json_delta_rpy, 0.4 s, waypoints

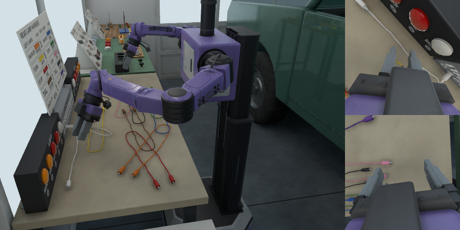R 400 -410 121, 42 0 -91, 0 -100 0, 94. L 595 275 82, 44 29 -85, 59 -80 4, 30. Base. Camera 423 1214 626, -16 -87 -46, -98 18 0

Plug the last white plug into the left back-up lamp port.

{"right": {"position": {"x": -0.3, "y": 0.0, "z": -0.4}}, "left": {"position": {"x": 17.3, "y": 133.0, "z": -14.0}, "rotation": {"roll": -0.6, "pitch": -2.5, "yaw": 30.8}}}
